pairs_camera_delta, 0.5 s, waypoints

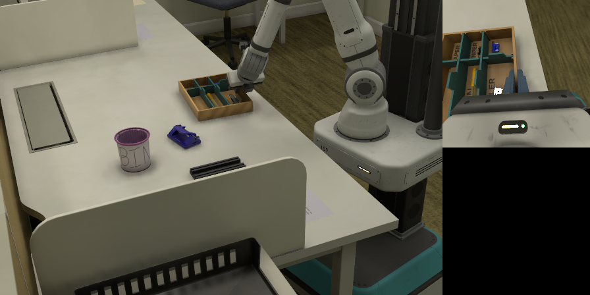R 59 -194 2011, -18 29 94, 95 -19 24, 6. Base. Camera 870, -5 -86 -50

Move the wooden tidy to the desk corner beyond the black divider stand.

position x=-4 y=-28 z=-26 rotation rx=+0.1 ry=-0.3 rz=-0.2 grip=-6 | base forward=+0 left=+0 turn_left=+0.0
